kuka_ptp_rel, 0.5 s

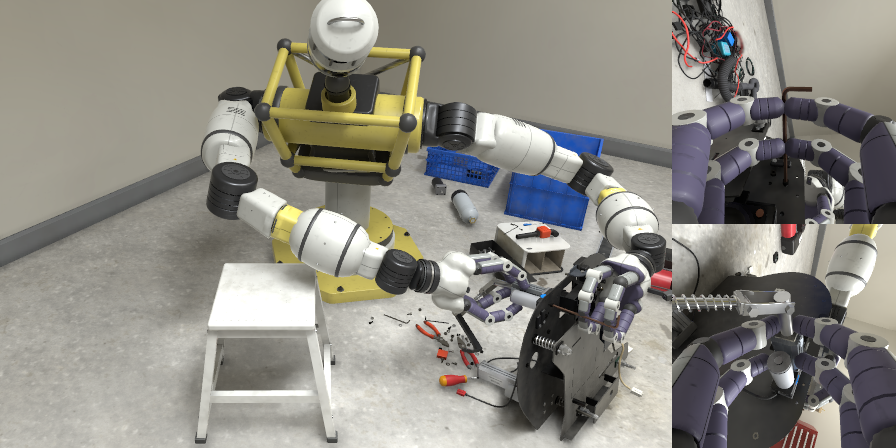R joints 112 -13 -106 69 -7 29 75, 600 532 347, -36 88 -29, -34 17 93, 12, tips 30 -15 234, 29 22 235, -29 28 234, -29 -32 234. L joints 163 118 -139 106 -32 37 -90, 749 699 387, 83 -54 -12, 2 -20 98, 0, tips 30 11 210, 29 -12 210, -29 -10 210, -29 13 210. Torso joints 13. Camera 1892 289 1221, -86 -15 -49, -18 98 2

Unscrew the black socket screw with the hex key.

R: PTP_REL {A1 0.16, A2 0.03, A3 0.02, A4 0.10, A5 0.00, A6 -0.04, A7 0.06}
R: GRIP(0.3)
L: PTP_REL {A1 -14.43, A2 -5.96, A3 15.74, A4 5.75, A5 -23.06, A6 -0.49, A7 28.21}
L: SET_thumb({thumb_x 0.0, thumb_y -1.2, thumb_z -1.0})
L: SET_index({index_x 0.0, index_y 3.4, index_z -1.2})
L: SET_middle({middle_x 0.0, middle_y 2.2, middle_z -0.9})
L: SET_ring({ring_x 0.0, ring_y -2.4, ring_z -0.2})
SET_torso({t1 -0.8})
